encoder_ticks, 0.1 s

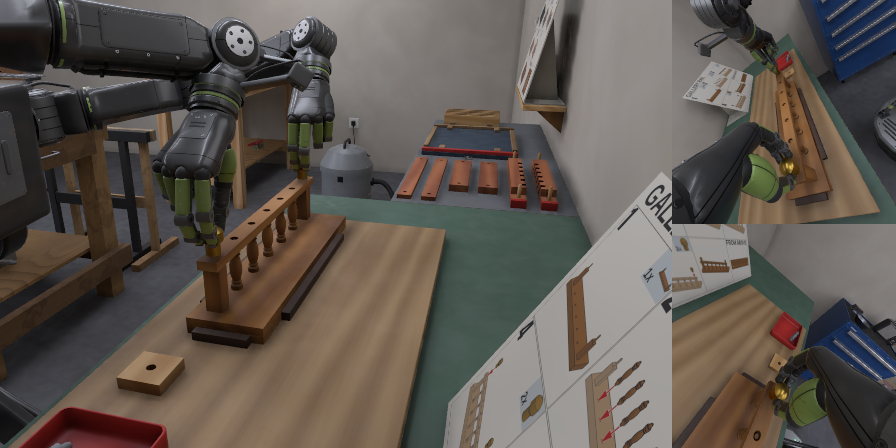R joints 125 9 -123 68 -72 111 -40, 530 -160 1005, 1 0 -100, -12 -99 -1, 19, tips 13 29 124, 24 63 125, 6 64 125, -10 42 56, -22 42 51. L joints 98 34 -75 59 116 -89 -53, 567 179 1005, 0 0 -100, -11 99 0, 20, tips 15 -30 124, 24 -65 125, 6 -64 125, -10 -43 56, -22 -42 51. Torso joints 299. Base. Camera 763 -737 1243, -14 92 -36, 99 15 0
3465,2152,647,2817,1232,3309,1589,19,13,29,124,24,63,125,6,64,125,-10,42,56,-22,42,51,3164,2437,1199,2722,3369,1034,1444,20,15,-30,124,24,-65,125,6,-64,125,-10,-43,56,-22,-42,51,299,0,0,2048

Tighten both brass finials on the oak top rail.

3443,2115,624,2721,1292,3362,1666,4,18,49,117,22,54,122,5,54,121,-10,43,56,-21,41,51,3169,2388,1198,2626,3399,950,1299,4,14,-42,121,23,-57,123,6,-60,123,-10,-43,56,-21,-42,51,299,0,0,2048
